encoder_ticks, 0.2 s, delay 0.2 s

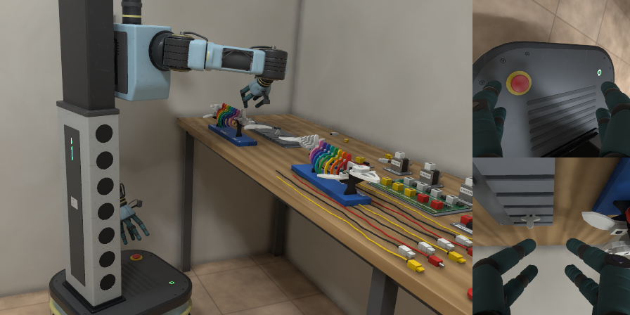R joints 85 40 -92 86 -68 44 54, 577 -41 876, 23 68 -70, -95 33 1, 34, tips 18 -25 131, 19 25 131, -19 25 131, -19 -25 131. L joints -15 16 -46 46 -59 12 -161, 126 108 345, 19 -49 -85, -5 -87 49, 112, tips 19 66 131, 19 -66 131, -19 -66 131, -19 66 131. Torso joints 596. Base. Camera -764 -1355 1173, 67 69 -27, 73 -68 5
3014,2503,997,3032,1273,2549,2661,34,18,-25,131,19,25,131,-19,25,131,-19,-25,131,1874,2228,1527,2572,1371,2187,222,112,19,66,131,19,-66,131,-19,-66,131,-19,66,131,596,0,0,2048

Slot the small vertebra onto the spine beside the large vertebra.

2963,2296,1023,2739,1302,2572,2557,35,18,-25,131,19,25,131,-19,25,131,-19,-25,131,1873,2228,1528,2572,1372,2187,220,112,19,66,131,19,-66,131,-19,-66,131,-19,66,131,596,0,0,2048
